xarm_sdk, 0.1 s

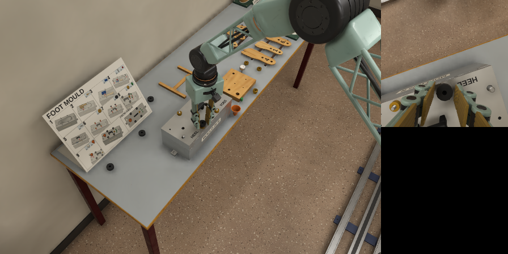R 883 -169 154, 0 0 -100, 46 89 0, 39. Base. Camera 428 548 1187, 36 -50 -79, -81 -59 1
arm.set_servo_cartesian([883.5, -169.0, 153.7, -179.9, 0.0, 152.4])
arm.set_gripper_position(189)
base.move(0.0, 0.0, 0.0)

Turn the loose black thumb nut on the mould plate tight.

arm.set_servo_cartesian([883.5, -169.0, 153.4, -179.9, 0.0, 151.9])
arm.set_gripper_position(98)
